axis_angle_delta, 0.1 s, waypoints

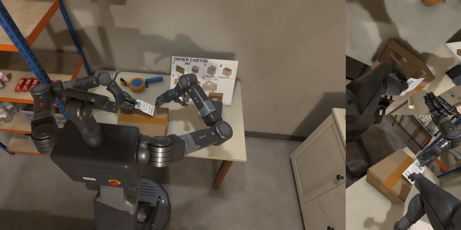R 409 -221 1004, 2 -11 -99, -13 98 -11, 96, tips 15 -36 106, 21 130 107, 4 130 108, -13 131 104, -31 125 83. L 412 -12 1006, -23 -94 -27, 0 -27 96, 0, tips 16 -42 125, 21 -53 125, 4 -52 125, -13 -48 122, -28 -50 110. Base. Camera -364 -320 2047, 57 7 -82, 12 -99 0

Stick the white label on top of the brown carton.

right position: -0.3 2.6 -1.3; thumb: 0.1 0.0 0.0; index: 0.0 0.0 0.0; middle: 0.0 0.0 -0.1; ring: 0.0 0.0 0.0; little: 0.0 0.0 0.0
left position: 0.0 -0.2 -1.2; rotation: -0.50 0.85 -0.16 0.6; thumb: 0.2 -1.2 -0.4; index: -0.1 0.8 -0.3; middle: 0.0 0.5 -0.3; ring: 0.0 0.0 0.0; little: 0.0 0.0 0.0
base: 0.0 0.0 0.1
